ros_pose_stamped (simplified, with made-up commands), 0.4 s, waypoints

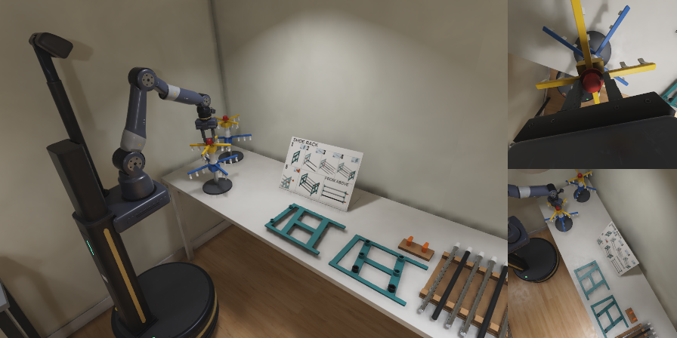R 515 -38 309, 1 1 -100, 54 -84 0, 41. Base. Camera -517 -1253 960, 66 58 -48, 62 -78 -10
pose: {position: {x: 0.5152, y: -0.0383, z: 0.3091}, orientation: {x: -0.960, y: -0.281, z: -0.005, w: 0.001}}
gripper: {position: 0.0407}
base: {forward: 0.0000, left: 0.0000, turn_left: 0.000}

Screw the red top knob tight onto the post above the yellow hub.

pose: {position: {x: 0.5151, y: -0.0383, z: 0.3093}, orientation: {x: -0.722, y: -0.692, z: -0.003, w: -0.003}}
